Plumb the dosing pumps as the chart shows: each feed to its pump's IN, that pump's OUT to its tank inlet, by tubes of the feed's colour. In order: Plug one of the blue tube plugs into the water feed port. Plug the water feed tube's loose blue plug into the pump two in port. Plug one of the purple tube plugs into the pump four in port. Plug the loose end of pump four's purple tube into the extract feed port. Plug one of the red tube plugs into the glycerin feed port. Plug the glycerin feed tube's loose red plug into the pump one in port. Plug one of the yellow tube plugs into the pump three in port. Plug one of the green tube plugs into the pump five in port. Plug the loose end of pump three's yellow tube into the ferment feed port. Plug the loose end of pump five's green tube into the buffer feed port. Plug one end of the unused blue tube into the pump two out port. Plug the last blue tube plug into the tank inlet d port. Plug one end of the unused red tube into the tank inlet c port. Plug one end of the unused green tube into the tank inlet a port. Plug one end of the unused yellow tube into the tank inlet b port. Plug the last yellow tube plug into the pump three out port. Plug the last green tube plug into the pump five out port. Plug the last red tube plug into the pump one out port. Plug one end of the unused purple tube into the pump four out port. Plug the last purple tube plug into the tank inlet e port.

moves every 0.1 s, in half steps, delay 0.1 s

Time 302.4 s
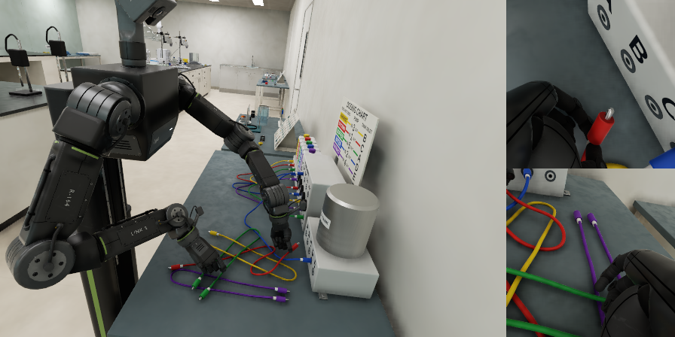C524 R483649402526592529574500433030t513510592i513569592m505536562r491534555l482533550e403600350 L542649418527565429495428431000t514470590i517458592m506462552r491464547l482465543e492578492

R511460502509500491500t501506499i501495500
R508470501t500502500i500495500
R506478501i500496500
hold
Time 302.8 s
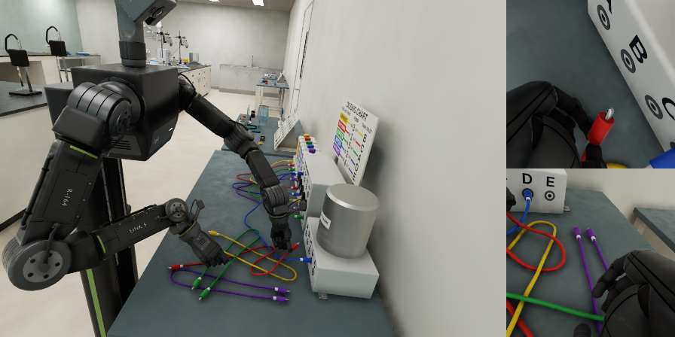C524 R485643402530589533574500433018t514518590i514560592m505536562r491534555l482533550e403599348 L542649418527565429495428431000t514470590i517458592m506462552r491464547l482465543e492578492

Rt500503500
Rt500501500i500499500
Rt501505499i501495499m500500499r500500499l500500499
Rt500501500i500499500m500500501r500500501l501500500
Rt501502500i500501500l500500501
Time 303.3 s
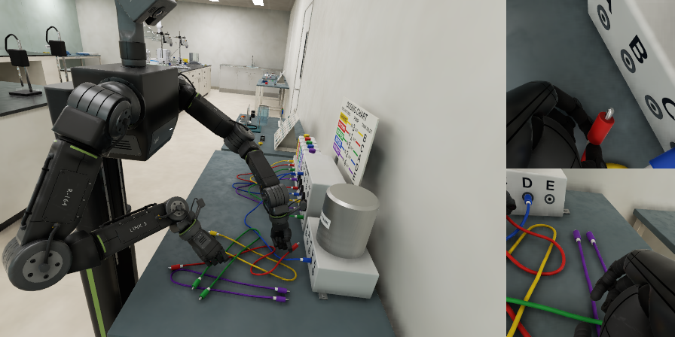C524 R486642402530589533574500433014t514520590i514556591m505536562r491534555l482533550e404599348 L542649418527565429495428431000t514470590i517458592m506462552r491464547l482465543e492578492

R498488501i500501500m500500501r500500501l500500501 L495498503503498500500
R504466499t500502499i500497499m500500499r500500499l500500499e496502505 L486494508508492497500
R514440492506500501500t500501500i500499500m500500499r500500499l500500499e504500499 L478490513514484495500
R530414484516498508500 L471486521520476493500
